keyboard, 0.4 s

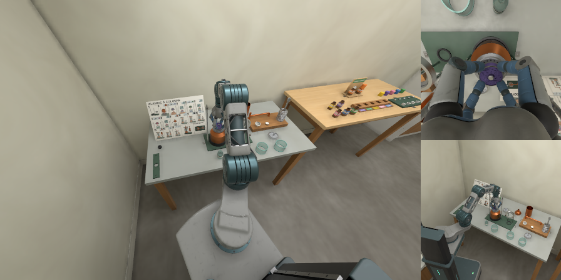R 59 665 736, 0 100 0, -85 0 53, 43, tips 0 -30 157, 31 0 157, 0 32 157, -31 0 157. Base. Camera 837, 0 75 67, 100 0 0

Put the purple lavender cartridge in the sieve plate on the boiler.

> f10 x15
